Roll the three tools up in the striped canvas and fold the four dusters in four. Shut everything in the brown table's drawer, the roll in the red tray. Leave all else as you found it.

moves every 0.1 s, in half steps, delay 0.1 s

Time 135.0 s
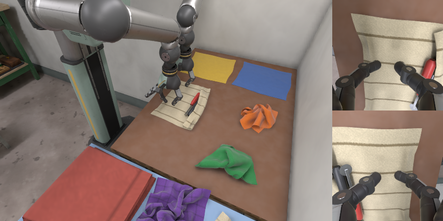C544 R500645412500600500411500546021t500480645i523602629m500519647r477603629e464538359 L516646444499600501589501454020t500520645i523397629m500482647r477397629e538538504

R516500500 L508498483i500498498
R513498501 L506500490
L501500496
hold
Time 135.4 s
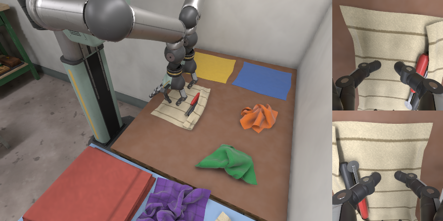C544 R505645411500600500411500546021t500480645i523602629m500519647r477603629e465538360 L518646441499600501589501454020t500520645i523400631m500482647r477397629e538538501

L498498501
hold
R498498499
R497500490 L502498508
R497502482e495496495 L507500513
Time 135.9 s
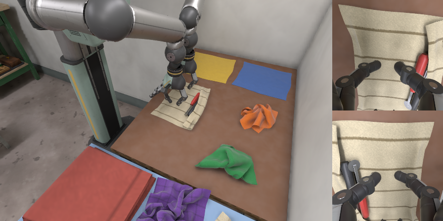C544 R505645411500600500411500546021t500480645i523602629m500519647r477603629e465538360 L518646440499600501589501454020t500520645i523399631m500482647r477397629e538538501

R499504471 L513504517
R500508461 L518508520
R504512458 L522510519
R508512459 L527512516
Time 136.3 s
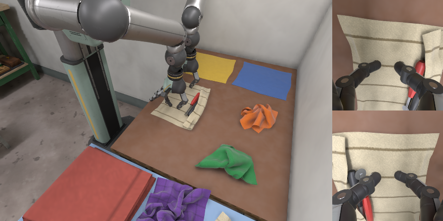C544 R505646405500600500411500546021t500480645i523602629m500519647r477603629e462538357 L521647444499600501589501454020t500520645i523399631m500482647r477397629e539538505

R513514464 L530514511
R517516469 L529516507
R516512475 L525514502
R512508484 L520510499
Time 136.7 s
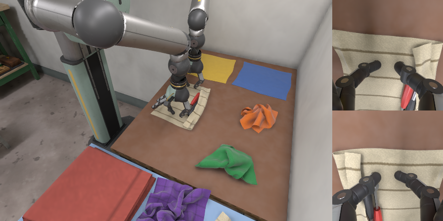C544 R508650397500600500411500546021t500480645i523602629m500519647r477603629e460540355 L528651446499600501589501454020t500520645i523399631m500482647r477397629e539540508

R506504492
L501500502
hold
L498498501
